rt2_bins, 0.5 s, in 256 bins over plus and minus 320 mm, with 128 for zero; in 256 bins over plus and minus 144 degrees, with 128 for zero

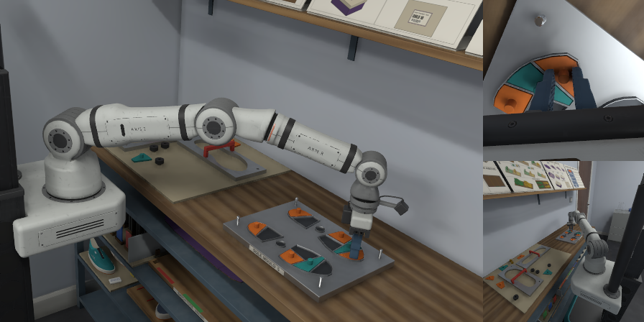R 530 -594 38, 0 0 -100, -79 -62 0, 20. Base. Camera -442 -1271 763, 59 69 -41, 78 -62 9

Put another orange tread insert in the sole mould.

0 130 135 144 128 128 129 189 128 128 128
